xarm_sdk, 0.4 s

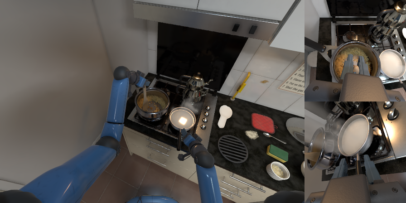R 463 -196 201, 82 8 -57, -32 -76 -56, 42. L 712 36 366, 54 -45 -71, -64 -77 0, 14. Base. Head 0 50. Camera 107 1 911, 64 0 -77, 0 -100 0
right.set_servo_cartesian([463.2, -196.4, 200.6, -135.5, -36.6, -53.4])
right.set_gripper_position(383)
left.set_servo_cartesian([711.7, 36.3, 366.4, -179.8, -44.9, -39.8])
left.set_gripper_position(123)
base.move(0.0, 0.0, 0.0)
head.move(0.1, 50.0)

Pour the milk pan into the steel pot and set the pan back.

right.set_servo_cartesian([463.2, -196.7, 200.6, -135.4, -36.6, -53.5])
left.set_servo_cartesian([674.2, -18.5, 365.6, -180.0, -44.8, -39.8])
left.set_gripper_position(2)
head.move(0.2, 49.9)
